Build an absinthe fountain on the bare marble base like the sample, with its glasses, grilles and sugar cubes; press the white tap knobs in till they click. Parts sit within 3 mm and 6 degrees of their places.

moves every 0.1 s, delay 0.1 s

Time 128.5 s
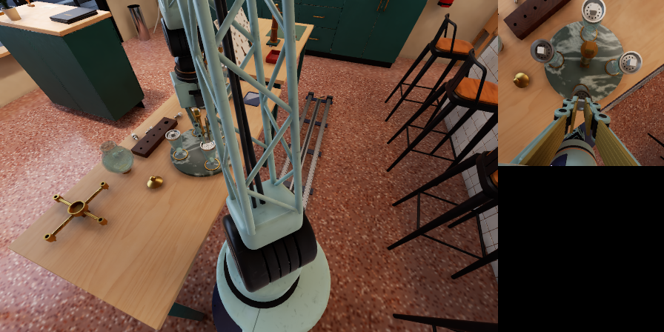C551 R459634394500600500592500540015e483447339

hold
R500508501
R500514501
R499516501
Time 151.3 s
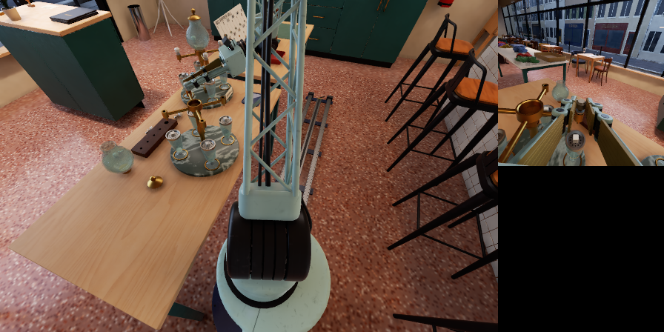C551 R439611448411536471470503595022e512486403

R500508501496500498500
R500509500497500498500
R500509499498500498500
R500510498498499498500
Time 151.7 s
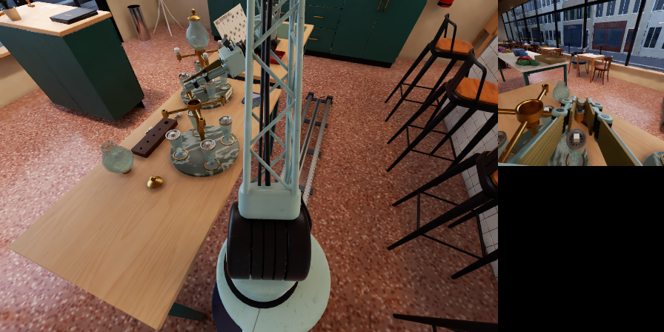C551 R439613450411535470471508595022e511488405

hold
hold
R500508496
hold
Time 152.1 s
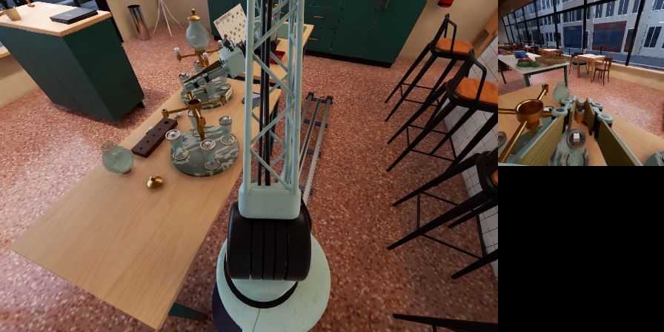C551 R439613450411534469471510595022e511490406

R500507496
R500504496502499498500
R501500495503500499500
R501497494505500500500
R502494495506499501500
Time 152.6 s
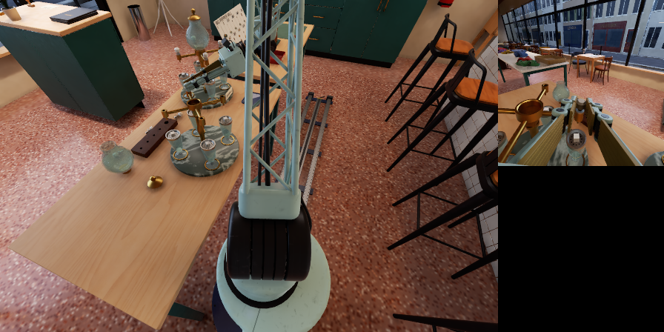C551 R439613450411535470471508595022e512488405

R501494496505499501500
R501495498504499501517
hold
hold
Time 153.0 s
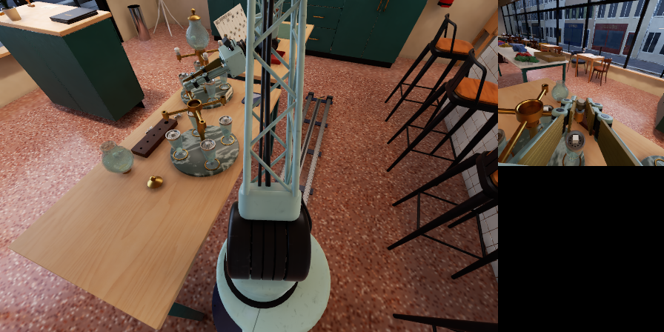C551 R439611448411536472470500596022e512485402

hold
hold
hold
hold
hold
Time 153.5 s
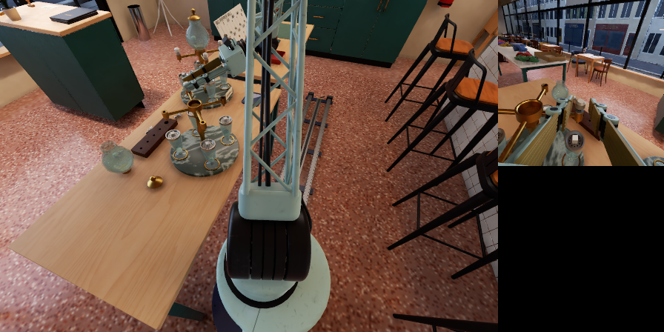C551 R439611448411536472470500595039e512485402

R500491500
R499481500
R496476500500500499500
R490479500500498498500
R476487499500496495500
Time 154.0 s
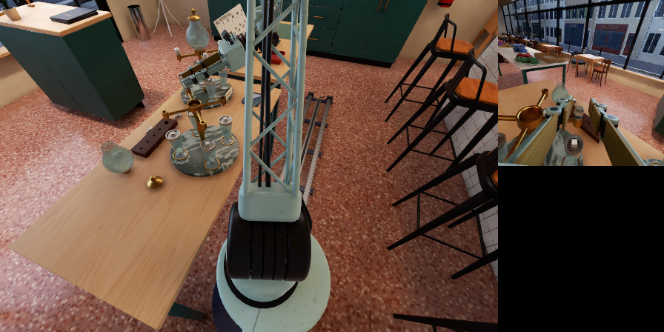C551 R439605448411536472470500595039e511482398

R462494500501493492500
R450501500502491489500
R448507502503490487500
R453516507504490486500
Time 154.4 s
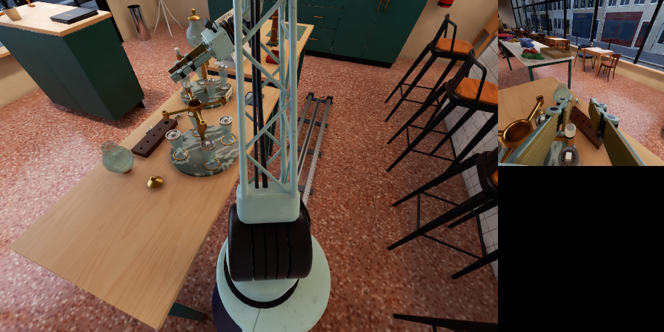C551 R425601448418546465462503592039e500479395

R461526515506490485500
R472535522507491485500
R479539525509491485500
R487542527511491485500
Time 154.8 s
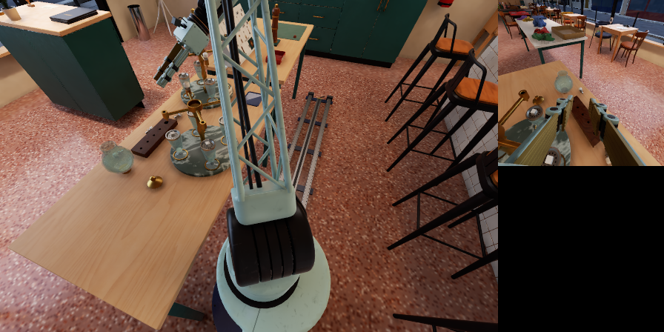C551 R409610453437564456448507585039e483485399

R490544529512492485500
R495544529513493485500
R497545530514493486500
R499546530515493487500
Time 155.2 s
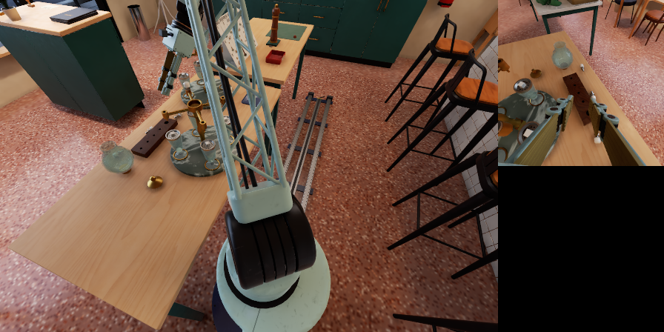C551 R404628465458581459439508579039e470495405

R500547531516493488500
R502545530515494490500
R503541528514495492500
R503535524511497494500
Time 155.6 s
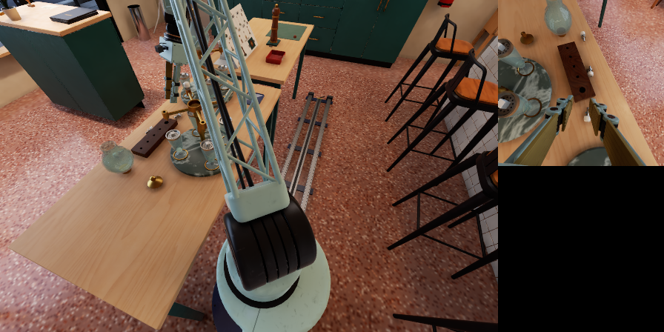C551 R403646477475592471431505572039e460504409

R502528519509498496500
R503520513507499497500
R503513508
hold
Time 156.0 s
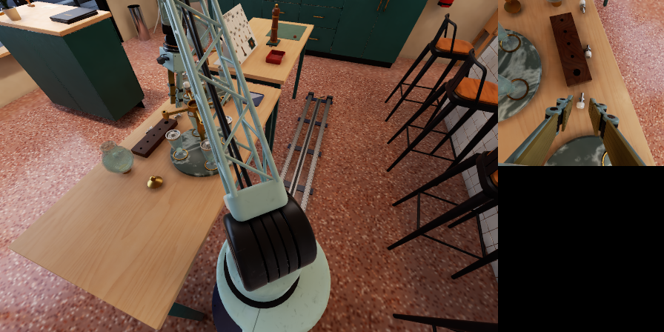C551 R404658485482596480428501570039e456510411

hold
R500500500501500500500
R500500500
R500502500
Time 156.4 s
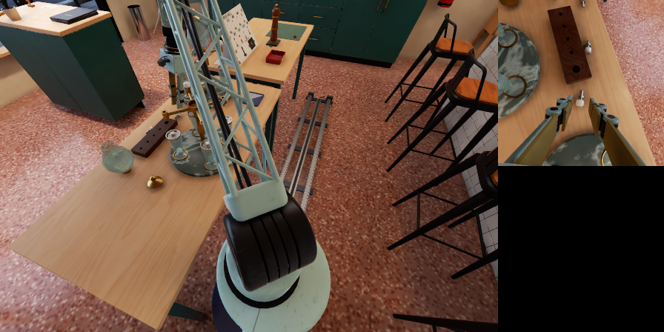C551 R404659486483597482428500570039e456510412

R501508499500502500500
R501517499500503500500
R501525499500503500500
R500527500
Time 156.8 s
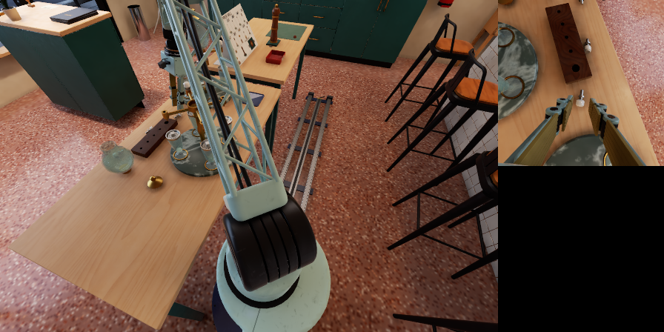C551 R404663486482597482430500571039e456512412

R500524500
R500519500
R501512500
R500507500
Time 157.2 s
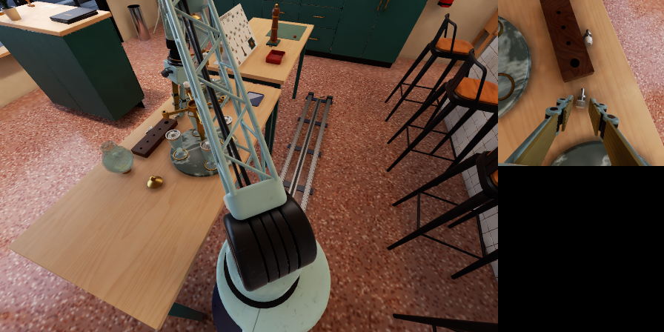C551 R404672486482597482431501572039e455517415

R500504500
hold
hold
R500499500500500500471
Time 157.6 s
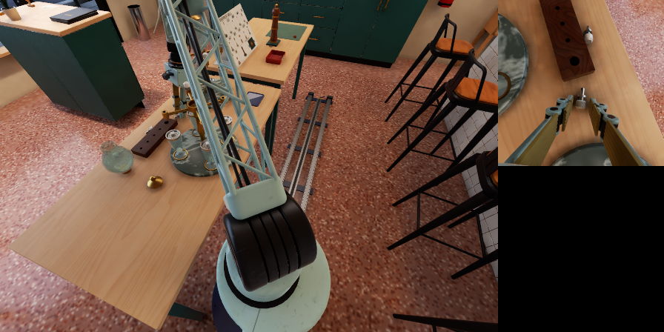C551 R404675486482597482431500572039e454518416

hold
hold
hold
hold
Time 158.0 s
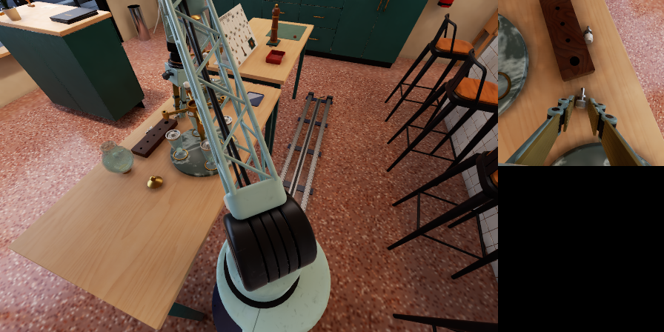C551 R404674486482597482431500572028e454518416

hold
hold
hold
R500490500
R501479499
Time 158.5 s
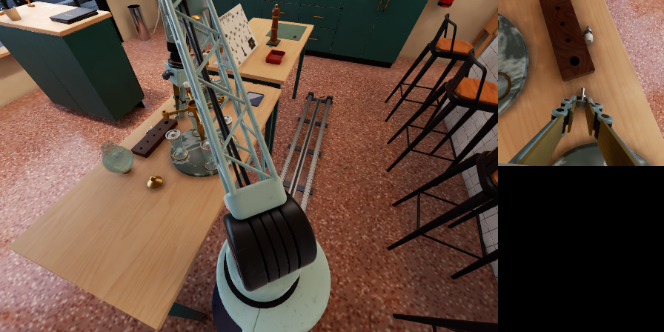C551 R404674486482597482431500572022e454518416

R503465492498501497500
R504459484496501493500
R506455473494502488500
R508453466492502485500
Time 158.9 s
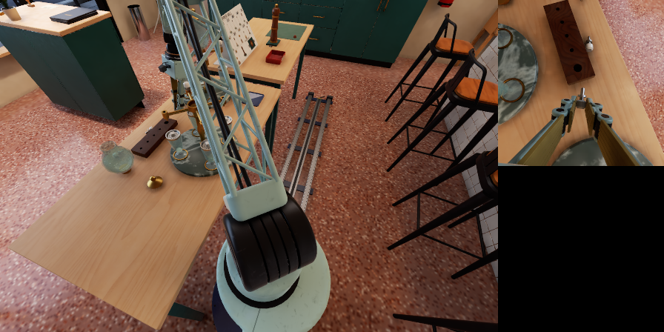C551 R405662483485597481432504573022e455510411

R510453464492502482500
R510454464492502480500
R510455465493502478500
R509456466495502477500
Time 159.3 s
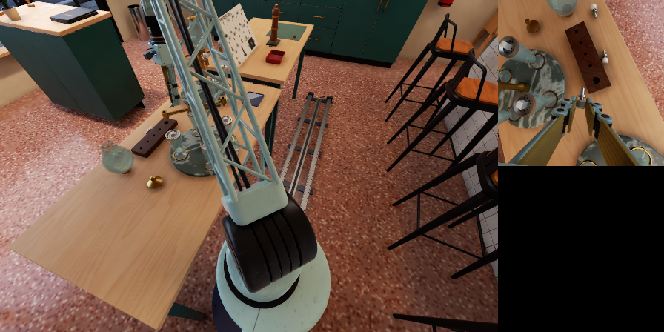C551 R409643469505596474438523575022e450500401

R509457466497502476500
R510458466500501475500
R511460465502501475500
R512461465504501475500
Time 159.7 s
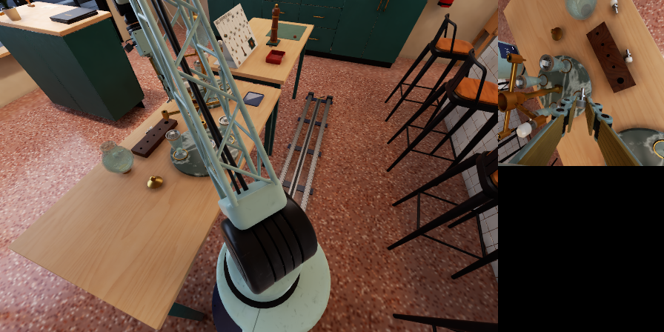C551 R413626455532591472450541576022e442494390

R514464464507500475500
R515465463509499475500
R518468462512498476500
R520471461513498478500
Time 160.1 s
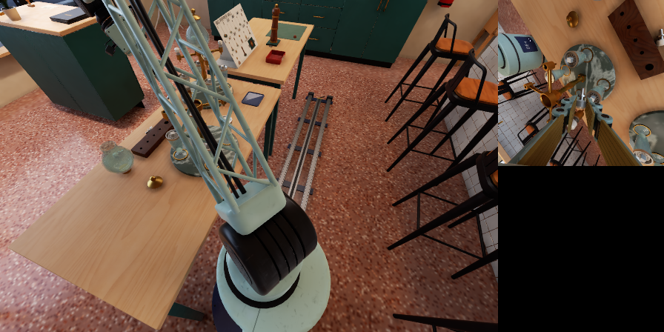C551 R419611441558579481464546581022e434486377

R523475460515497480500
R525480459516496482500
R528486458517496484500
R531492458517495486500
